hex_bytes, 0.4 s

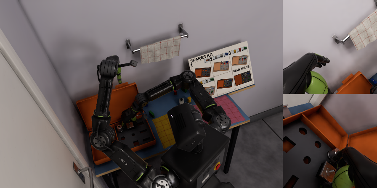R -241 1112 871, -5 99 13, -95 -1 -30, 31, tips 16 15 124, 15 77 125, 6 45 64, -10 42 57, -22 41 52. L -218 681 874, -4 94 34, 13 34 -93, 96, tips 15 12 123, 21 -106 124, 4 -106 125, -13 -107 122, -28 -104 102. Base. Camera 1152, -10 69 71, 99 15 0

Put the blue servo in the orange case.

7FB7FB772800800800ACA7F38168008008008008007FF8428017F8830801803823800800800800800800000800800800800800800800800800800800800800800800800800800
